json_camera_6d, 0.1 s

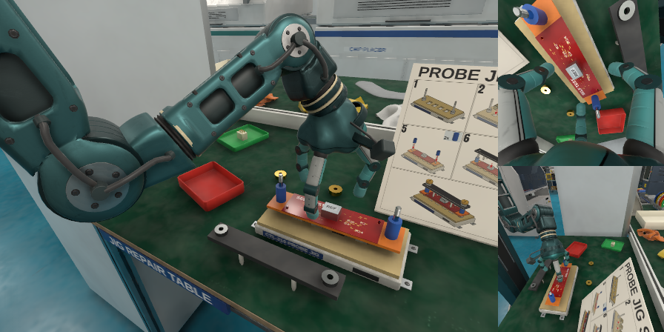R 130 42 469, 7 85 53, -100 4 8, 94, tips 0 -55 152, 49 28 153, -48 28 153. Base. Camera 408, -8 -84 -53
{"arm": {"position": [0.130, 0.042, 0.469], "rotation": [-0.046, 0.533, -0.845, -0.996, 0.037, 0.078], "gripper": 0.094, "thumb": [0.000, -0.055, 0.152], "index": [0.049, 0.028, 0.153], "middle": [-0.048, 0.028, 0.153]}, "base": [0.000, 0.000, 0.000]}

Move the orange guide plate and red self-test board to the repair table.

{"arm": {"position": [0.152, 0.065, 0.498], "rotation": [-0.047, 0.537, -0.842, -0.996, 0.042, 0.082], "gripper": 0.094, "thumb": [0.000, -0.055, 0.153], "index": [0.049, 0.028, 0.153], "middle": [-0.048, 0.028, 0.152]}, "base": [0.000, 0.000, -0.001]}
